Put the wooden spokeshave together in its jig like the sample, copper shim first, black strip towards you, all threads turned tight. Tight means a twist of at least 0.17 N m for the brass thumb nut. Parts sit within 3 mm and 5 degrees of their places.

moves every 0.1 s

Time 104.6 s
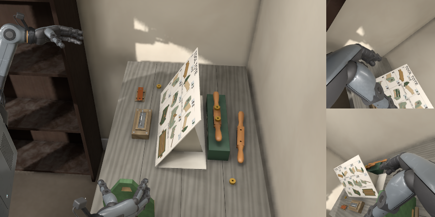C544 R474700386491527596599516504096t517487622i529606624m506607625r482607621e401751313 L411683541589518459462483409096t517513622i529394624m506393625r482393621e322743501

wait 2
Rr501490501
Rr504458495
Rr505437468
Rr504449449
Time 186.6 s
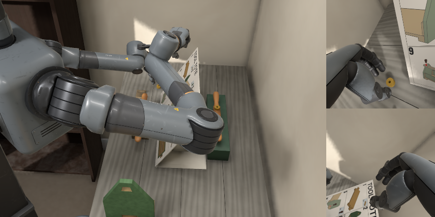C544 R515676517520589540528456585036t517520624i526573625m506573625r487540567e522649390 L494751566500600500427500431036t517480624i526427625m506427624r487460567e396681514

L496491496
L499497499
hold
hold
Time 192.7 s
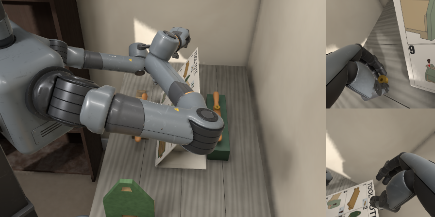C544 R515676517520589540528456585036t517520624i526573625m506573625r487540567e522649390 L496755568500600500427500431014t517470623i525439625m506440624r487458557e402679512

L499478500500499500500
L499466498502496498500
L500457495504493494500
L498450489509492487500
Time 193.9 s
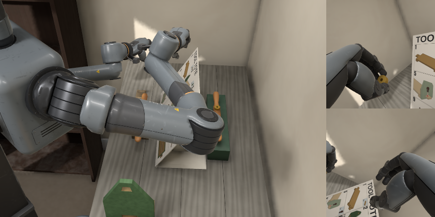C544 R515676517520589540529456585036t517520624i526573625m506573625r487540567e522649390 L488707543544585528460547421014t517470623i525439625m506440624r486458557e370697497

L479529449493496499500e480512466
L482536450491497504500e487510468
L486537451488497511500e497507472
L491536453486497519500e513506478
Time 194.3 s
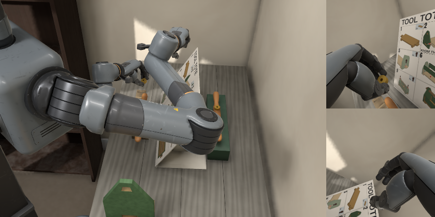C544 R515676517521589540528456585036t517520624i526573625m506573625r487540567e522649390 L480721521537591519463534414014t517470623i525439625m506440624r486458557e364701484

L495534454485498524500e526503493
L499533457487498525500e532499506
L501530464490498522500e531495515
L501526479494499513500e521494516
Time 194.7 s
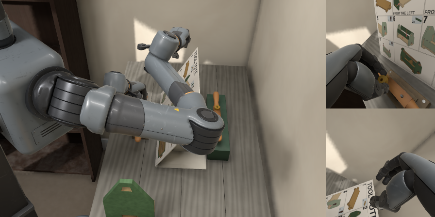C544 R515676517521589540528456585036t517520624i526573625m506573625r487540567e522649390 L478735503505600502460504408014t517470623i525439625m506440624r486458557e376701484

L500521492498500506500e508497509
L499513499e502499503
hold
hold
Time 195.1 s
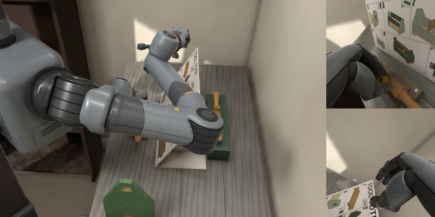C544 R515676517521589540528456585036t517520624i526573625m506573625r487540567e522649390 L478741501500600500460500408014t517470623i525439625m506440624r486458557e378700487

hold
L501504496e501500502
L502508493e502499504
L501507493t503487497i499508497m500505498r500499499e502498505
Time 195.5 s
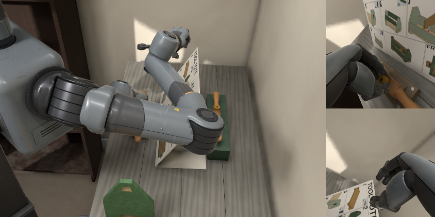C544 R515676517520589540528456585036t517520624i526573625m506573625r487540567e522649390 L478743499500600500460500408014t517470623i525439625m506440624r486458557e378700488

L501505494e502498505
L500504497e501499504
L500503499
L500502500
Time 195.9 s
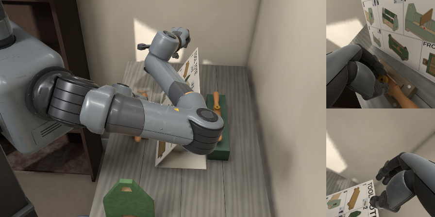C544 R515676517520589540528456585036t517520624i526573625m506573625r487540567e522649390 L478745498500600500460500408014t518470624i525439625m506441624r486457556e379699489

hold
hold
L500500499t500487496
L499501499
L499502500
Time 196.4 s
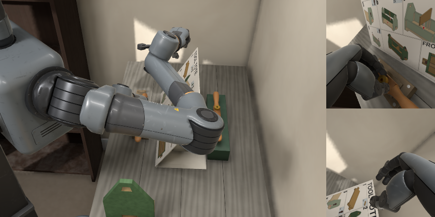C544 R515676517520589540528456585036t517520624i526573625m506573625r487540567e522649390 L478745497500600500460500408014t517470624i525439625m506440624r486457556e379699489

L499502500
L500502500
L500502500
hold
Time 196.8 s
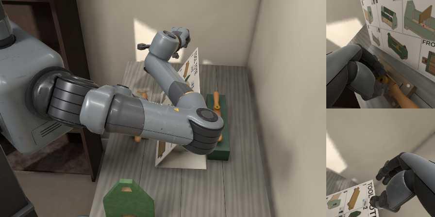C544 R515676517521589540528456585036t517520624i526573625m506573625r487540567e522649390 L478746497500600500460500408014t517470624i525440625m506440624r486457556e378699489

hold
L500500500500505500500
L500500500500512500500
L500501500500522500500
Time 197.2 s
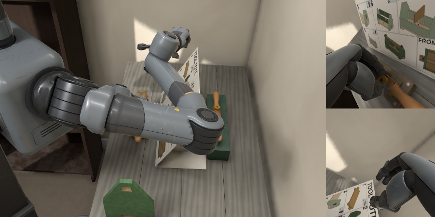C544 R515676517520589540528456585036t517520624i526573625m506573625r487540567e522649390 L478746497500600500449500414014t517470623i525440625m506440624r486457556e377699491

L499501500500531500500
L499501500499540500500e478483538
L499501499499546500500
L499501500499550500500e487469549
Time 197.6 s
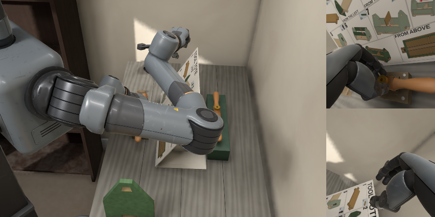C544 R515676517521589540528456585036t517520624i526573625m506573625r487540567e522649390 L478746497500600501409500458014t517470623i525439625m506441624r486457556e369693505

L499501499499551500500
L498502500499551500500
L498502499499550500500e521446549
L498502500499545500500
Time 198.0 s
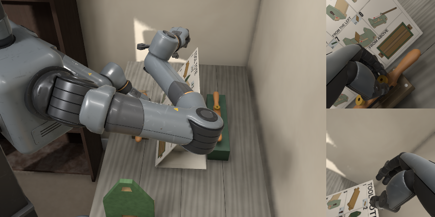C544 R515676517521589540528456585036t517520624i526573625m506573625r487540567e522649390 L478746497501600501405500531014t517470623i525440624m506441624r486457556e371674526

L499502502499539501500
L499502503499536501500e538457519
L499502503499536501500
L499501501499537501500
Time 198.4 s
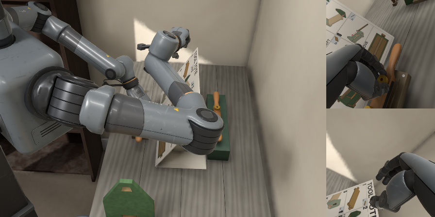C544 R515676517521589540528456585036t517520624i526573625m506573625r487540567e522649390 L478746498501600501434500576013t517470623i525439625m506441624r486457556e386656535

L500501500500541501500
L500501500499546501500
L500501500499550501500
L500501500499551501500
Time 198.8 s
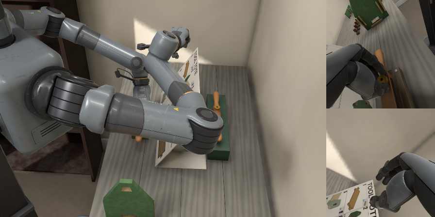C544 R515676517521589540528456585036t517520624i526573625m506573625r487540567e522649390 L478746498501600500496500600013t517470623i525439625m506441624r486457556e400658530

L500500499500540501500
L500500499500521501500
hold
hold
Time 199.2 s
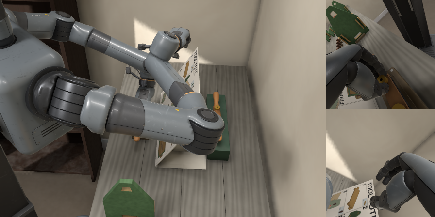C544 R515676517520589540529456585036t517520624i526573625m506573625r487540567e522649390 L478746497501600500524500597013t517470623i525440624m506441624r486457556e409659525

hold
hold
hold
Rt500498500i500502500m500502500 Lt502490498i500506498m500503499
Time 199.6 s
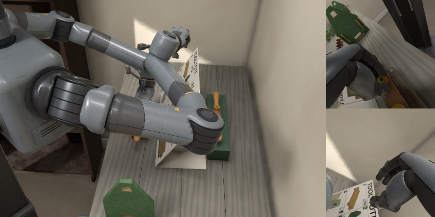C544 R515676517520589540528456585036t517520624i526573625m506573625r487540567e522649390 L478746498500600500523500597013t517470623i525440624m506441624r486457556e409659524

Rt500495500i500505500m500505500 Lt501497499i500502499m500501499
Lt500501500i500499500m500499500
L499500500t500501500i500499500m500499500
Lt500502500i500498500m500498500
